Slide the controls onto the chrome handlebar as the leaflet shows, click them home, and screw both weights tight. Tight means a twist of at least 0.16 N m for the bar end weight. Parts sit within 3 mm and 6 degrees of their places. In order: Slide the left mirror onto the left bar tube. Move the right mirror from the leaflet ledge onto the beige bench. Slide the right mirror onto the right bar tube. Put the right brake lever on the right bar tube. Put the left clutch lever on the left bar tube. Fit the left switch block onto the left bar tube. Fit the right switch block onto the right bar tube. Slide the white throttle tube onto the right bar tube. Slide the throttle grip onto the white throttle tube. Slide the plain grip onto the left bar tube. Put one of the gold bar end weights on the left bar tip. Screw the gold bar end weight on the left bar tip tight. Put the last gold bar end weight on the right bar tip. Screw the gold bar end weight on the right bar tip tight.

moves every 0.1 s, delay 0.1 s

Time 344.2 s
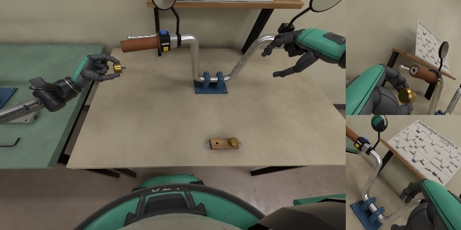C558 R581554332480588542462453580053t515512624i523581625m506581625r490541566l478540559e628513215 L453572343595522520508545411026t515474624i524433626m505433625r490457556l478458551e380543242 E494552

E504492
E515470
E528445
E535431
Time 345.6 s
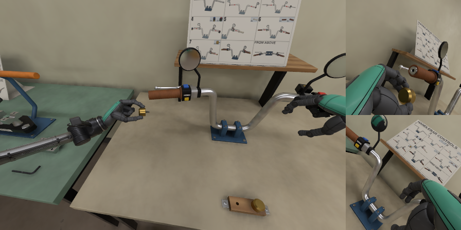C541 R595560315486588545474453585053t515512624i523581625m506581625r490541566l478540559e624519191 L471578344597522505495545411026t515474624i524433626m505433625r490457556l478458551e382549255 E503534

L476475515502506492500
L483470519502508492500
L498474518502508495500
L512483515501507498500
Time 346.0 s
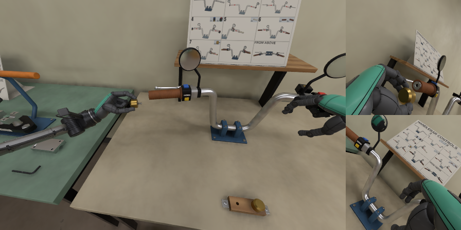C541 R595560315486588545474453584053t515512624i523581625m506581625r490541566l478540559e624519192 L463569349599513498492548412026t515474624i524433626m505434625r490457556l478458551e384548258 E503534

L513491508501504499500
L506497503
Lt503469489i498519494
hold
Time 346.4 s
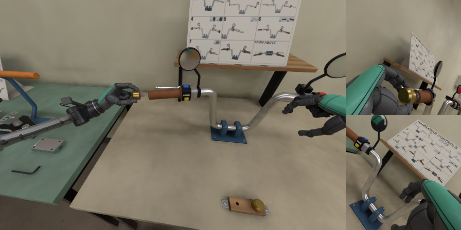C541 R595560314486588545474453585053t515512624i523581625m506581625r490541566l478540559e624519191 L466564353599511492487549414026t515474624i524433626m505434625r490457556l478458551e386549263 E503534

hold
hold
L506499499500497499500
L511500498500496498500
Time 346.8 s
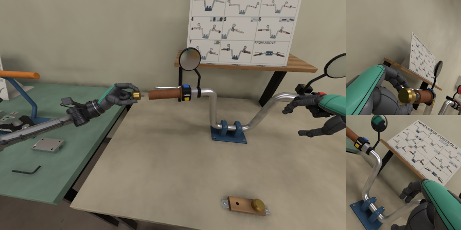C541 R595560314486588545474453585053t515512624i523581625m506581625r490541566l478540559e624519191 L466564353599510492488549414026t514475624i525433626m505434625r490457556l478458551e387549263 E503534

L509500498500497498500
hold
hold
hold
